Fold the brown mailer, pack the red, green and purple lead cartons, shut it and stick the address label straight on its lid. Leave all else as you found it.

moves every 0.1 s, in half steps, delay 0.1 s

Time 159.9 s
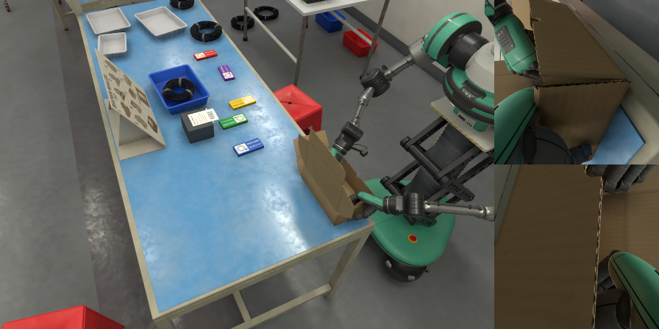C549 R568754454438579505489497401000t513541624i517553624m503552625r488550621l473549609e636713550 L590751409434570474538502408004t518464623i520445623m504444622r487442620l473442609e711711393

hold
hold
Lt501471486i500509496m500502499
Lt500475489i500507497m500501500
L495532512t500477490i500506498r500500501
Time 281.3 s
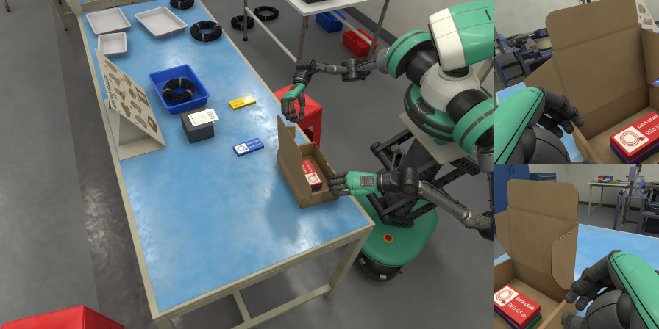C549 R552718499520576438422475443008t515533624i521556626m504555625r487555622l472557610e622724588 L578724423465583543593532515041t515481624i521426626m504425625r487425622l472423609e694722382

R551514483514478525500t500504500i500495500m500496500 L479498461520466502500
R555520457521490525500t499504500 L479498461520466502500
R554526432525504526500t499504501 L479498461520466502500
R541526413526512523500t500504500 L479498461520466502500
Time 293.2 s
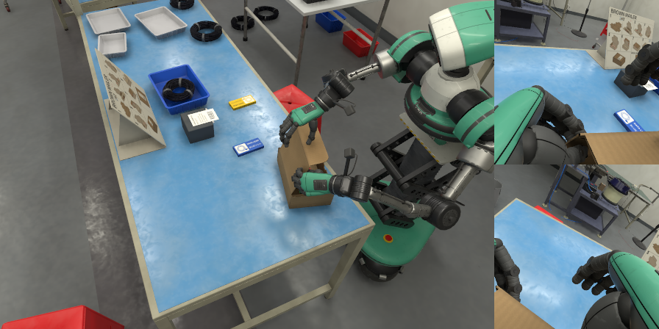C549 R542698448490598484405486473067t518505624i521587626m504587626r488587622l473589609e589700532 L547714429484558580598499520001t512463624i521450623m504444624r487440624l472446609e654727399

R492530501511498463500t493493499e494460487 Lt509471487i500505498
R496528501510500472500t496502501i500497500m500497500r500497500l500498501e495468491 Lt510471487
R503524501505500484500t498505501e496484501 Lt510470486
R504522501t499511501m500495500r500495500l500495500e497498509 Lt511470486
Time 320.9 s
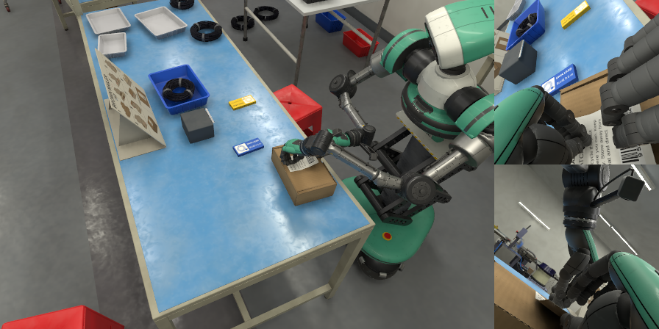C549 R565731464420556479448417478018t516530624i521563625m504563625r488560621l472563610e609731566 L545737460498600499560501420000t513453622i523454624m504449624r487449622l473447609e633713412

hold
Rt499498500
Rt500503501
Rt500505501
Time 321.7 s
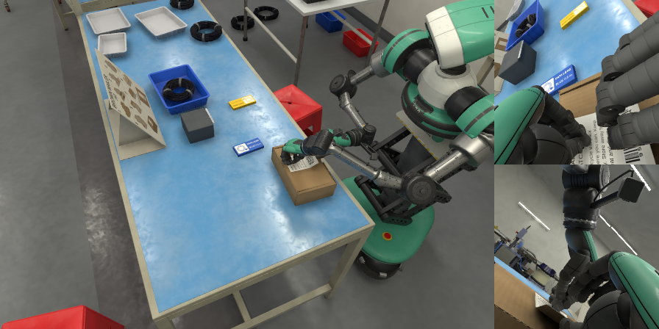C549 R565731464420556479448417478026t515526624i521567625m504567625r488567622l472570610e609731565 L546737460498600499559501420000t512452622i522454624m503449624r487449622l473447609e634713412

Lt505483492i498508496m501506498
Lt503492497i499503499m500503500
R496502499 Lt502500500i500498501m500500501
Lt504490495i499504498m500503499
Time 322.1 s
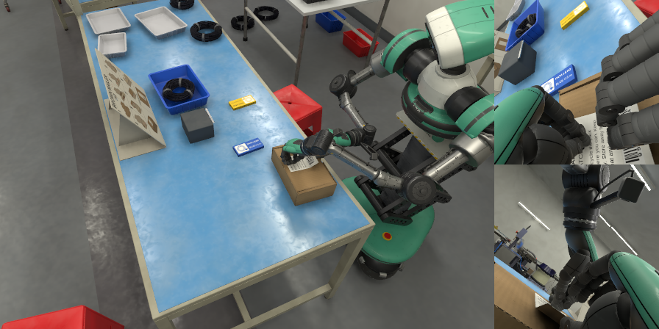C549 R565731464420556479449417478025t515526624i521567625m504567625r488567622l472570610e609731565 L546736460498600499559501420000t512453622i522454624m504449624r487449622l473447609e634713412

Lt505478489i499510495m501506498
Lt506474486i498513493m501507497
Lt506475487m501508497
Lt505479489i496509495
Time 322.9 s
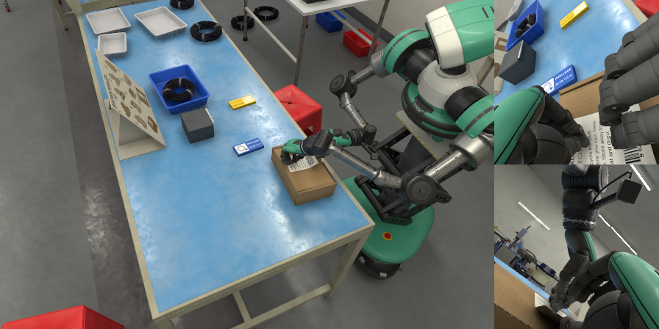C549 R566731465420555479449417478025t515526624i521567625m504567625r488567622l472570610e610731566 L545737460498600499559500419000t512449621i520455623m503449624r487449622l473447609e633713412

R515492541 L484512490t505487493i500507497m501505499
R501492561e501472563 L484512490t503495498i501502500m501503501
R481490578e499456580 L487512492t501504501i502498502m500500502
R465490587e502442592 L492512494t500506501i502496502m500499502
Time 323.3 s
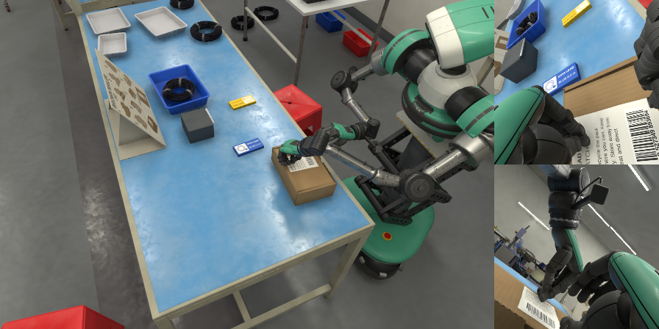C549 R570729473420556479449417478025t515526624i521567625m504567625r488567622l473570610e611729574 L543736459498600499559500419000t513450621i521454624m503449624r487449622l473447609e632711414

R458490591e507432594 L501514497
R454488593e513420592 L515514501t499504500m499497502
R454490593e520414586 L527514506t499504500i502495501
R456488592e523406579 L535514510t499505500
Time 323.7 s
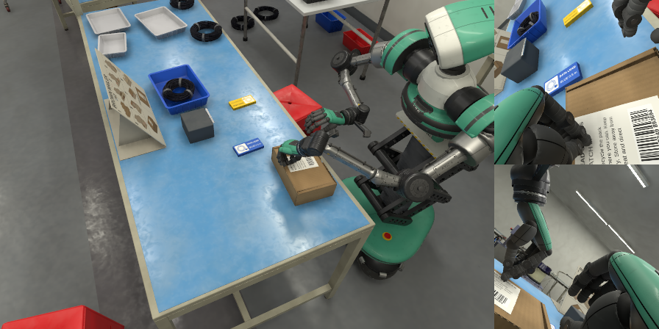C549 R563726492420556478448417478025t515526624i521567625m504567625r488567622l473570610e613715593 L543736459498600499560500420000t513452620i522454624m503450624r487449622l473447609e632712413

R467490572 L539514510t499505501i502495502
R483494537 L539512510t498504501i503494502m499497503
L541512510t498504501
L544512511m499496503
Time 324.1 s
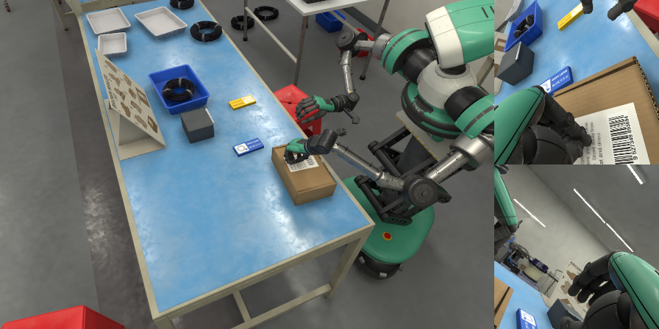C549 R556725506420556478448417478025t515526624i521567625m504567625r488567622l472570610e617700605 L550737461497600499560500420000t513453620i523454624m503451624r487449622l473447609e636715410

L549514514
L549514516
L549512516i503494502
L547512514t497504500
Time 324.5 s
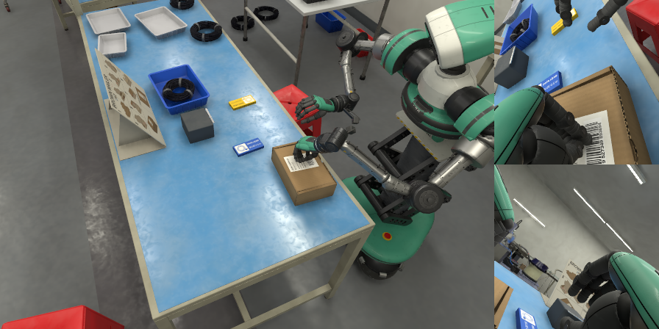C549 R556725506420556479448417478025t515526624i521567625m504567625r488567622l472570610e617700605 L558737464497600499560501420000t513454619i524453624m502451624r487449622l473447609e641719408

L544500513
L539476510
L535452493504496499500i500498500
L534436462506484500500t502490497i498505498m501503499
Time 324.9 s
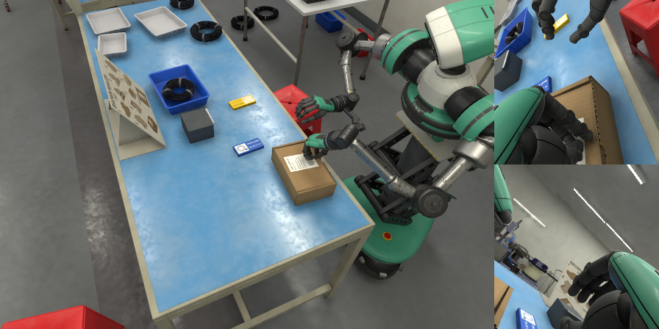C549 R556725506420556479448417478025t515526624i521567625m504567625r488567622l472570610e617700605 L567735466498600498560500420000t510457619i526449626m502447626r487449622l473447609e645721405

R500500500 L539446433509474501500t503493499i498502499m501501499r500498500l499498500
L544460414509468503500t502507503i500489503m500491501r500489501l498490501
L546474407509464503500t502524504i500474504m500481501r500483501l499481501
L546476407511462503500t501529503i501475502m500483500r500482500l500480500
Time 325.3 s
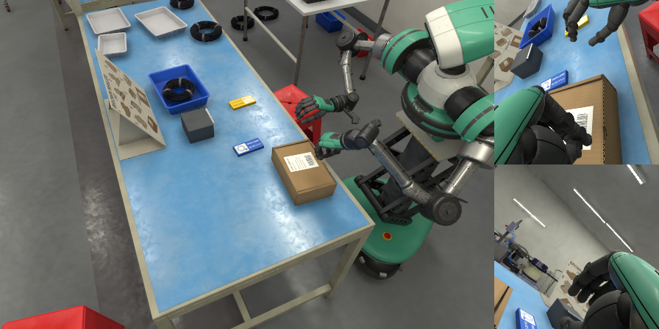C549 R556725506420556479448417478025t515526624i521567625m504567625r488567622l472570610e617700605 L575724455496600504572506431000t511454620i523453625m502445626r487446622l472444609e654721397

L546478407511464503500t501521501i500481500m501488498l501489499
L546476407510464505500t501510501i498489499m501493499r500491499l501492499
L546478407509464503500t501503501i498495499
L546478407511462503500t501500501
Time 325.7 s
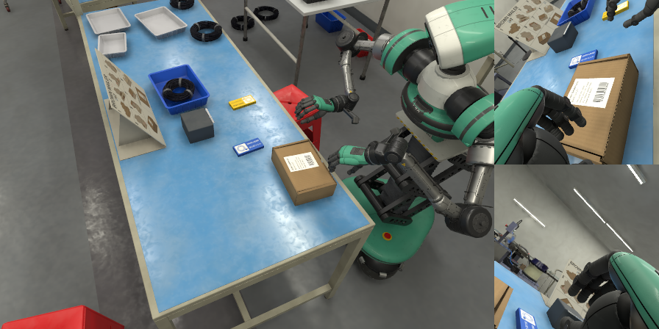C549 R556725506420556479448417478025t515526624i521567625m504567625r488567622l472570610e617700605 L584719436490599510587513453041t513482623i524426627m503427626r487428622l472425609e672720387

L535482428509472501500i499500499m501499500
L519490462503486501500t501499500
L505498490500496500500
Lm500500499
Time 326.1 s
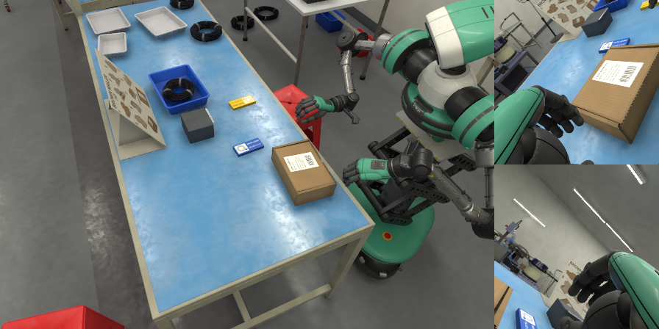C549 R556725506420556479448417478025t515526624i521567625m504567625r488567622l472570610e617700605 L591716422486598513594518471043t514482624i522424626m504424626r487424621l472422609e687718382

L498500501t501499501
hold
hold
R503498501
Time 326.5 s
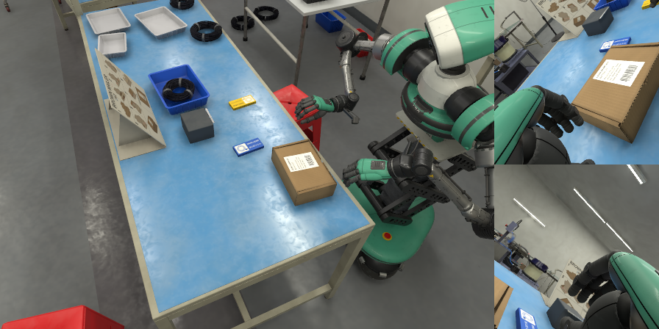C549 R556725506420556479448417478025t515526624i521567625m504567625r488567622l472570610e617700605 L591716421486598513594517472042t515481625i521424626m504425625r487424621l472422609e687718382

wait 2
R502500499
hold
R496498501t500497500i500503500m500503500r500503500l500503499 L502498499t500503500i500498500m500498501r500498500l500498500
R477488507t500491500i500509500m500509500r500509500l500508499 L503490495t500508500i500493500m500493501r500492500l501495500
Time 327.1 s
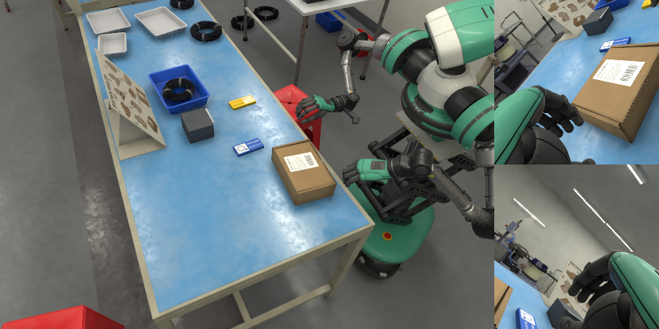C549 R556725506420556479448417478026t515526624i521567625m504567625r488567622l472570610e617700605 L591716422486598513594517472042t515481625i521424626m504424625r487424621l472422609e687718382

R456476514t500486500i500514500m500514500r500514500l500511500 L503482491t500513500i499488500m500487500r500487500l501490500
R445470518t500483500i500517500m500516500r500516500l500516500 L503476489t500513500i499487500m500487500r500487500l500490500
R442468521t500484500i500515500m500516500r500514500l500515499 L505476488
R444468520r500510500 L505476488l499496499
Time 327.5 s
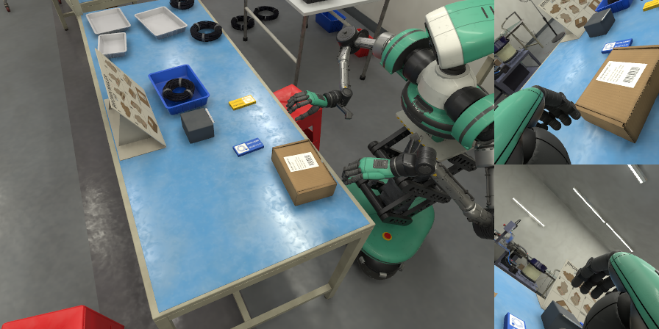C549 R547720509420556479448417478058t515511624i521584625m504583626r488584622l472586609e616696607 L591712420486598513594517472068t515494625i521411626m504411626r487411622l473410609e686716381

R444468520l500504499 L505476488
R443470519 L503476489
R447470517 L503478489
R468480512 L502486493
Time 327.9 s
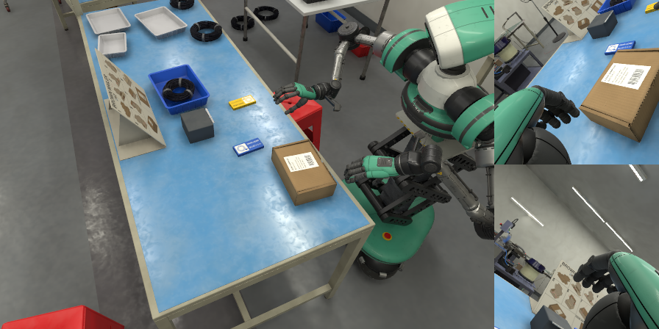C549 R535714513420556479448417478073t515503624i521590625m504591626r488591622l472593608e616692608 L592707417486598513594517472073t515497625i521409626m504409626r487409622l472408608e685714380

R489492506 L501494497
hold
hold
hold
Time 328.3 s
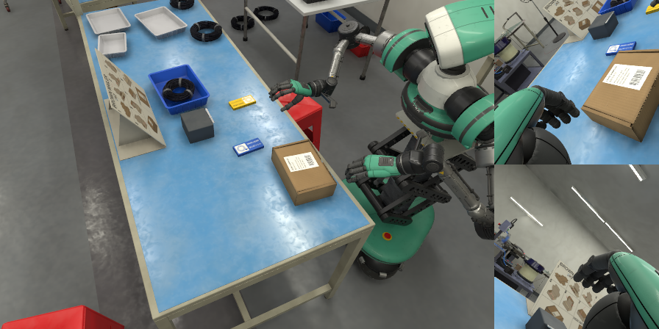C549 R533712514420556479448417478073t515503624i521590625m504591626r488591622l472593608e616691608 L592706417486598513594517472073t515497625i521409626m504409626r487409622l472408608e685713380

hold
hold
hold
hold
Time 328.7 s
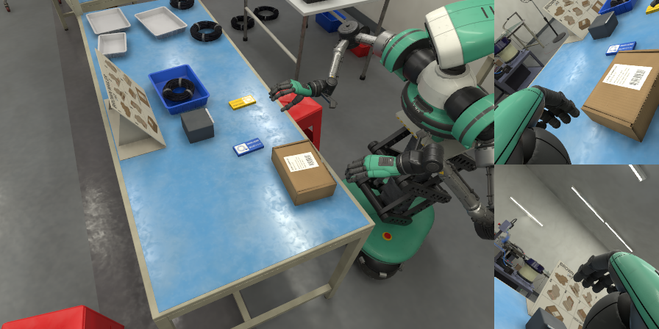C549 R533712514420556479448417478073t515503624i521590625m504591626r488591622l472593608e616691608 L592706417486598513594517472073t515497625i521409626m504409626r487409622l472408608e685713380

hold
hold
hold
hold
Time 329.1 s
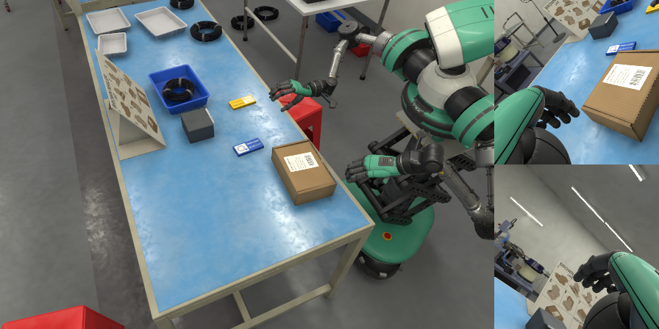C549 R533712514420556479448417478073t515503624i521590625m504591626r488591622l472593608e616691608 L592706417486598513594517472073t515497625i521409626m504409626r487409622l472408608e685713380

done
